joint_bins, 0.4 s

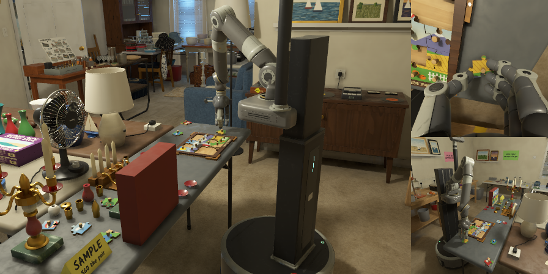R joints -3 45 -28 117 35 33 -5, 497 -170 65, 0 0 -100, 49 -87 0, 24, tips 0 -25 176, 30 22 178, 0 23 178, -30 22 178. Torso joints 779. Base. Camera -743 1473 722, 60 -72 -34, -77 -63 -2

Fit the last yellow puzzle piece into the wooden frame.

134 134 131 123 129 128 124 41 128 128 128 128 128 128 128 128 128 128 128 128 128 128 128 128
